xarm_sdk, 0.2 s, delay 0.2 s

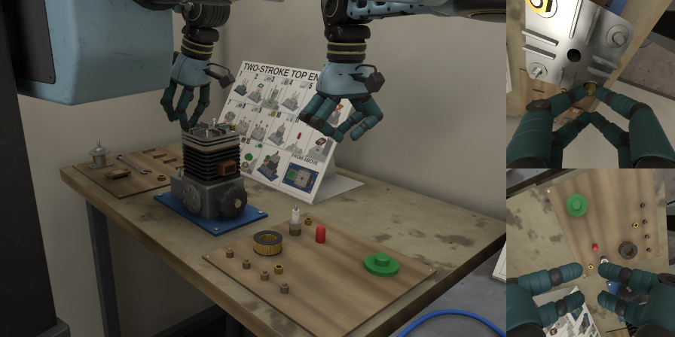R 382 -234 195, 0 1 -100, -87 50 0, 14, tips 19 -15 109, 19 15 109, -19 15 109, -19 -15 109. L 342 99 195, -5 30 -95, -99 -17 0, 7, tips 18 11 131, 19 -12 131, -19 -5 130, -19 5 130. Base. Camera -278 -561 412, 74 57 -34, 61 -79 0
right.set_servo_cartesian([382.0, -234.3, 194.7, 180.0, 0.5, -120.1])
right.set_gripper_position(108)
right.move_thumb(18.6, -15.2, 109.0)
right.move_index(18.6, 15.2, 109.1)
right.move_middle(-18.6, 15.2, 108.8)
right.move_ring(-18.6, -14.5, 108.9)
left.set_servo_cartesian([341.8, 98.8, 194.5, -179.9, 17.8, -80.1])
left.set_gripper_position(55)
left.move_thumb(18.1, 11.2, 130.6)
left.move_index(18.6, -12.2, 131.0)
left.move_middle(-18.6, -5.2, 130.3)
left.move_ring(-18.6, 5.3, 130.2)
base.move(0.0, 0.0, 0.0)

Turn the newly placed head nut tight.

right.set_servo_cartesian([381.9, -234.3, 194.7, 180.0, 0.5, -120.1])
right.set_gripper_position(109)
right.move_thumb(18.6, -15.3, 108.9)
right.move_index(18.6, 15.1, 109.2)
right.move_middle(-18.6, 15.2, 108.7)
right.move_ring(-18.6, -14.7, 109.0)
left.set_servo_cartesian([356.2, 93.5, 195.1, -180.0, 17.7, -139.8])
left.set_gripper_position(0)
left.move_thumb(18.1, -1.8, 124.9)
left.move_index(18.6, 7.7, 121.1)
left.move_middle(-18.6, 12.7, 120.0)
left.move_ring(-18.6, -12.6, 120.0)
